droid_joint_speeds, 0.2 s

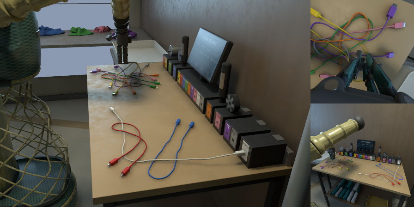R joints 111 18 62 114 -79 -63 -97, 596 82 81, 0 1 -100, -10 100 1, 15. Torso joints 659. Base. Camera 564 -1401 523, 13 89 -43, 99 -13 2

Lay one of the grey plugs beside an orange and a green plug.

[0.24, 0.13, -0.05, 0.09, 0.20, 0.01, 1.36, 1.00, 0.000, 0.000, 0.000, 0.00]
